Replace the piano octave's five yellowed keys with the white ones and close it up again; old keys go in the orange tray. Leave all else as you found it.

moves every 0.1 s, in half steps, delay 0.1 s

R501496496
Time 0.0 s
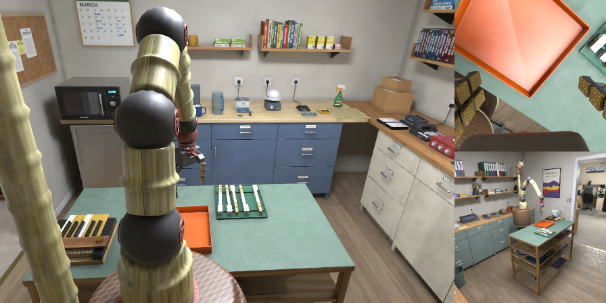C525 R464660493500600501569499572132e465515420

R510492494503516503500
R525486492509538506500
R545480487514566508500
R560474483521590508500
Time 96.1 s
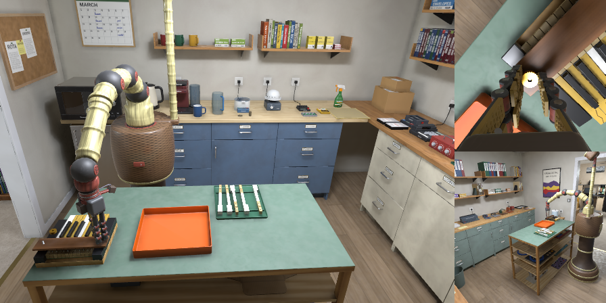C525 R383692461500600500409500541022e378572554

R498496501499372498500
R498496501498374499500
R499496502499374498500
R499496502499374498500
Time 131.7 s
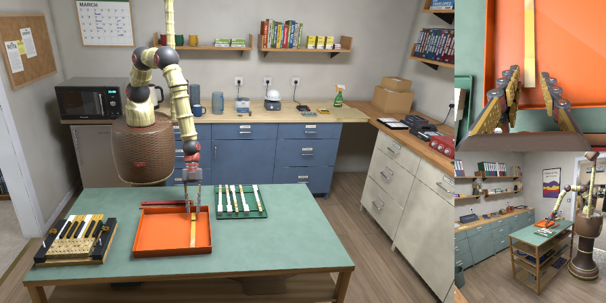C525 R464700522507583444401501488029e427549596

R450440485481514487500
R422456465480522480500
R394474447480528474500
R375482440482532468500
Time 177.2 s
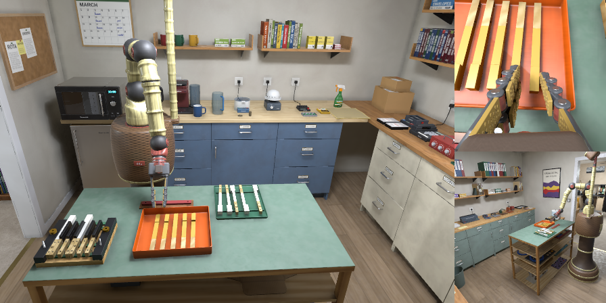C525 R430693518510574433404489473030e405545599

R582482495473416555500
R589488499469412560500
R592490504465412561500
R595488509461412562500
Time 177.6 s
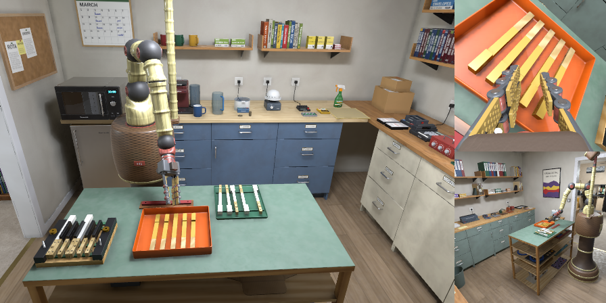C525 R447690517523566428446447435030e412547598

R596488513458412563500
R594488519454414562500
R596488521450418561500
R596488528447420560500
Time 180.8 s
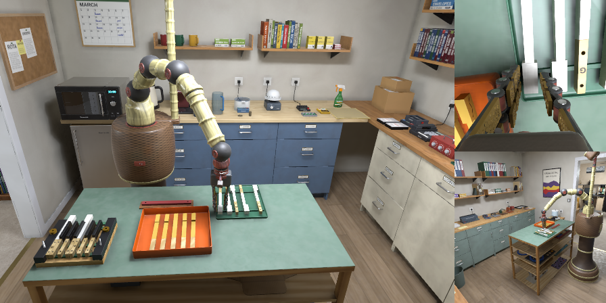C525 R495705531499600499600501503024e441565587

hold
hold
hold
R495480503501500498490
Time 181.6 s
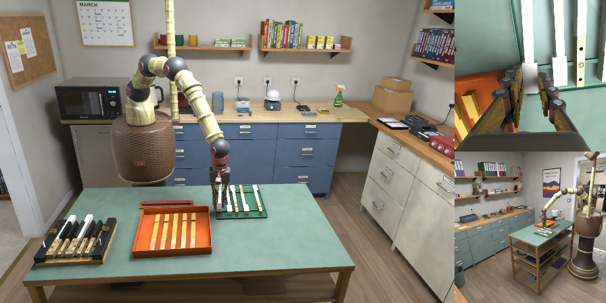C525 R491699530500600499600500495021e436557588

R390462477500572500500
R372474474501584502500
R367480473501590502500
R365484472501592502500
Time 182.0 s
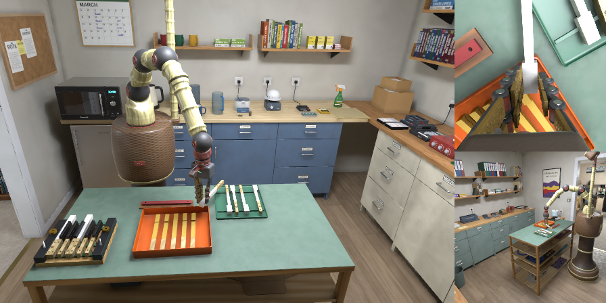C525 R469692525500600500584500446021e423548585

R365484472499592502500
R362484473499592502500
R362484473499592502500
R363482472499592502500
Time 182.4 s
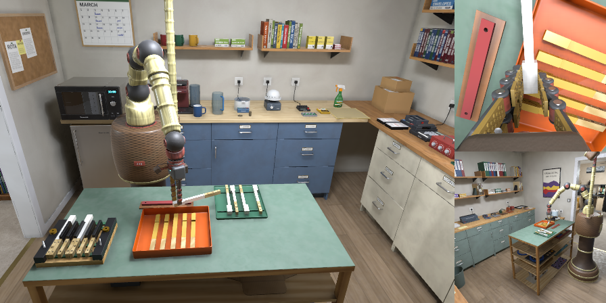C525 R441690519501600500533500406021e407542582

R365484472501592502500
R365484470501590502500
R365486472501590502500
R363484472499592504500
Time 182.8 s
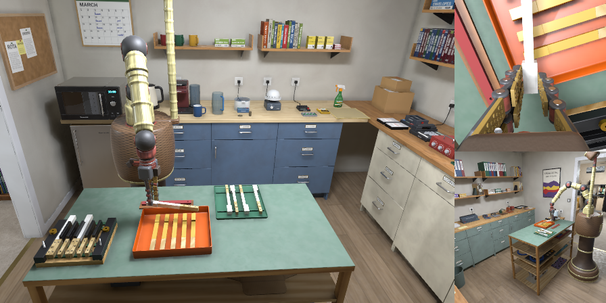C525 R414687513501600500470501405021e392539580

R363484472499592504500
R363484472499592502500
R367488473499590502500
R377494473499582502500
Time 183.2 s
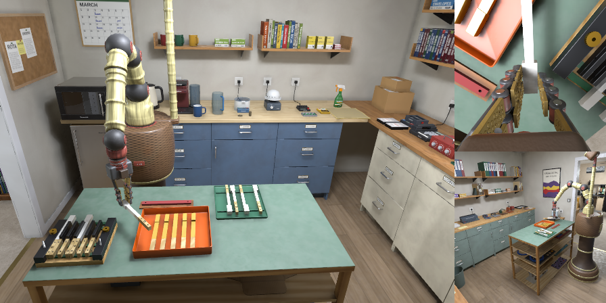C525 R386685507501600500418501443021e378538578

R395502476499572502500
R424514484499552502500
R453524491499532502500
R480526497499514502500
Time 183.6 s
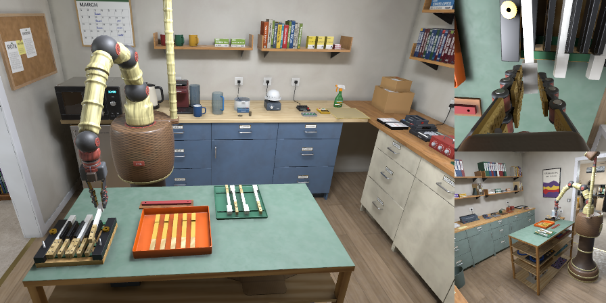C525 R366687503501600501401501485021e369542574

R496524501
R501512502
hold
R499496502498500499500
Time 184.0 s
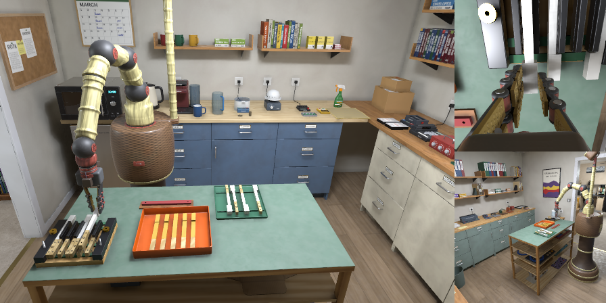C525 R365691502500600501401500489021e368544573

hold
R499498502499500502500
R504504499497500510500
R509510498496500515500
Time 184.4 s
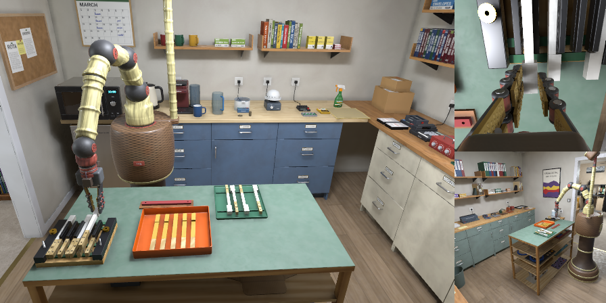C525 R365691502499600500401499489021e369545573

R510512501497500518500
R508510502498500516500
R501508502
R499508504
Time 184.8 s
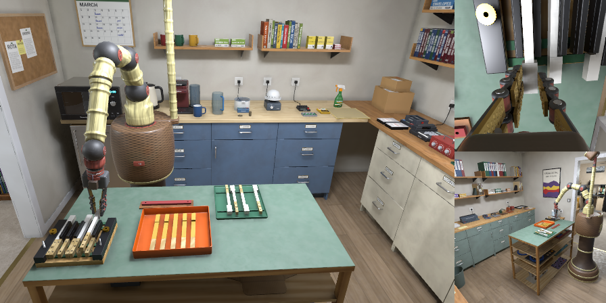C525 R367694502488599498401488489021e374547572

R497506503
R498504501
R499500502
R501500502500502500500
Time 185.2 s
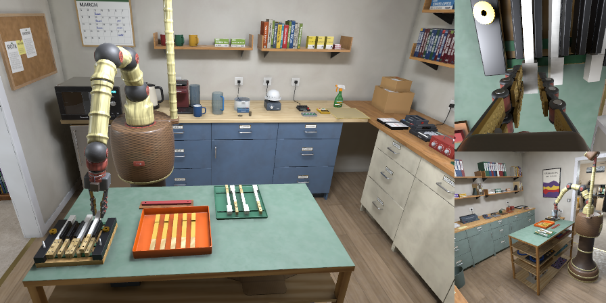C525 R366696502488599498401487489021e374548571

R501500502
R499500502499502498500
R498500501500502492500
R495502503500500484500
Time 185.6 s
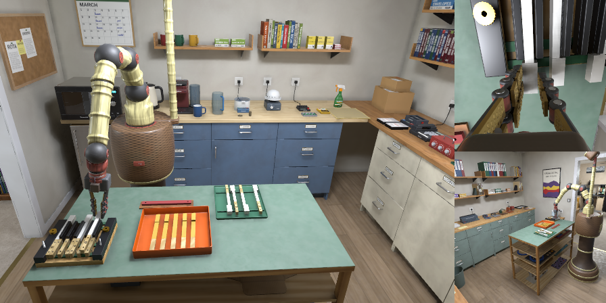C525 R367697502489599498401488490021e373548571

R493502502501500482500
R491504502502500484500
hold
hold
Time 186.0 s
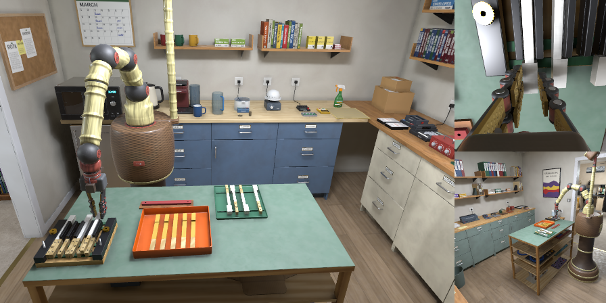C525 R366698502500600500401500490021e369549570

hold
hold
hold
R499498504498500499510
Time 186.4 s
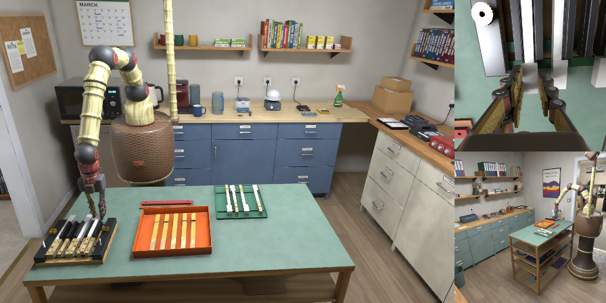C525 R366698502500600500400500490021e369549570

R499498502498500499505
R499498502
hold
hold
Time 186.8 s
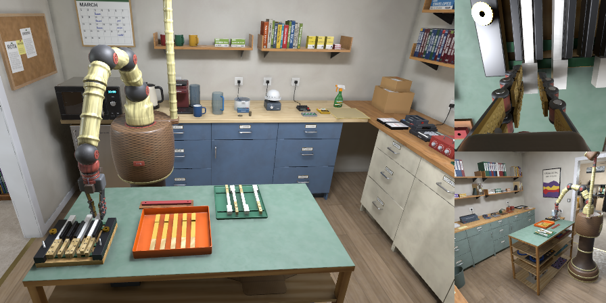C525 R366698502500600499401500490023e369549570

hold
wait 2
R503482503502496501500
R513466506502490501500
R541458511500474500500
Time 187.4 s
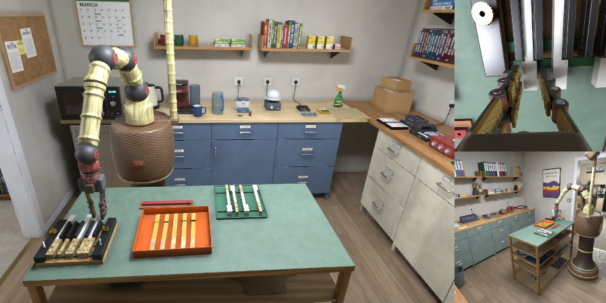C525 R366697502500600500401500488026e369547571

R570464519500456500500
R603476524500434500500
R627488528500418500500
R641496531500410500500
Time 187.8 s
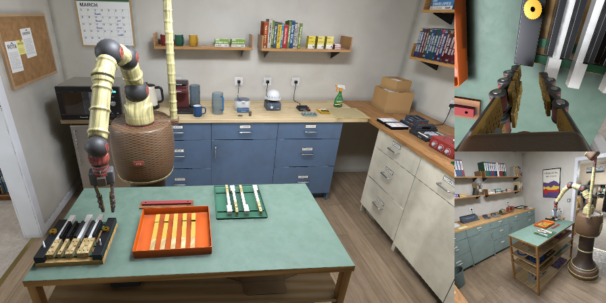C525 R382691505499600500411499454026e380542575

R645496532501408498500
R642496534501406498500
R641496531501406498500
R641496531501406498500
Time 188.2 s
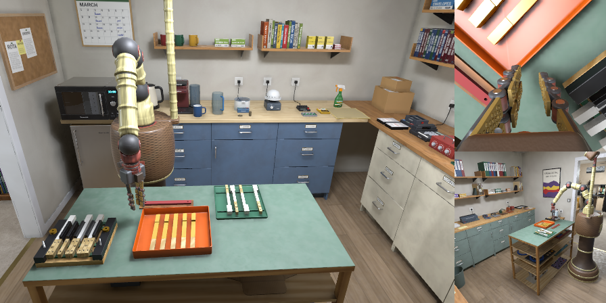C525 R412691512499600499458499409026e397542579

R641496531502408499500
R640496533502408499500
R641496531501406496500
R641496531501406496500
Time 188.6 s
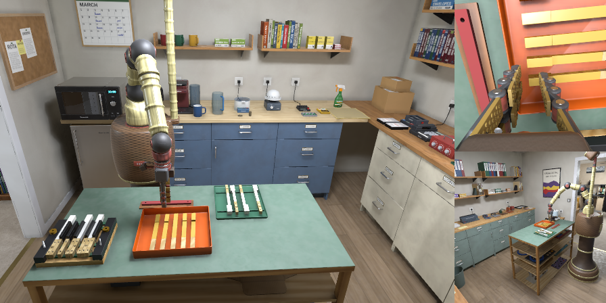C525 R441691518498600500522500403026e412544582

R641496531501408496500
R641496531501408498500
R641496529501406498500
R641496531501406498500
